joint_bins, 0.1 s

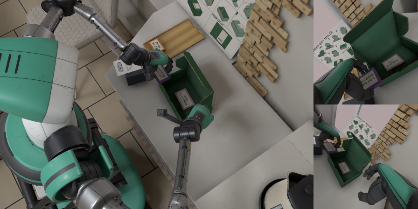R joints 145 67 -140 128 77 -35 42, 476 -159 918, 1 14 -99, 89 44 7, 45, tips 15 17 124, 24 77 125, 6 77 125, -10 40 66, -22 39 60. L joints 96 51 -99 124 43 -73 82, 488 114 840, 0 1 -100, -100 1 0, 50, tips 15 -12 125, 24 -77 125, 7 -77 125, -10 -42 56, -22 -42 51. Torso joints 198. Base. Camera 186 -527 2041, 16 39 -90, 88 -48 -5

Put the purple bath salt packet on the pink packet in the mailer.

128 128 128 128 128 128 128 121 128 128 128 128 128 128 128 128 128 128 128 128 128 128 128 125 110 130 116 128 124 130 94 128 128 128 128 128 128 128 128 128 128 128 128 128 128 128 128 128 128 128
